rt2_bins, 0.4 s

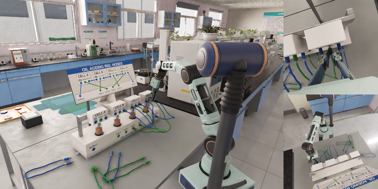R 653 7 224, 28 11 -95, 35 -94 0, 12. Base. Camera -441 663 727, 83 -43 -34, -45 -89 2

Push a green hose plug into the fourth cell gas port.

0 142 135 129 131 123 129 254 128 128 128
